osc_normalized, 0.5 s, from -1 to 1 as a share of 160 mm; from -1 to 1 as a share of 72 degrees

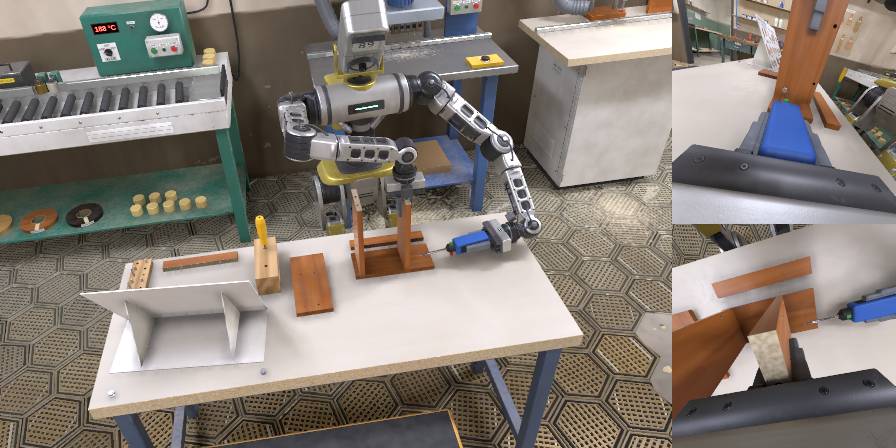R 388 30 199, 0 0 -100, 11 99 0, 16. L 428 226 55, -5 -99 -9, -100 5 0, 42. Base. Camera 1637 -407 1194, -78 14 -62, 23 97 -7

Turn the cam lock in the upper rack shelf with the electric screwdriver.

[0.000, 0.000, 0.000, 0.000, 0.000, 0.000, 1.00, 0.231, 0.267, 0.406, 0.086, 0.065, 0.117, 0.42, 0.000, 0.000, 0.000]
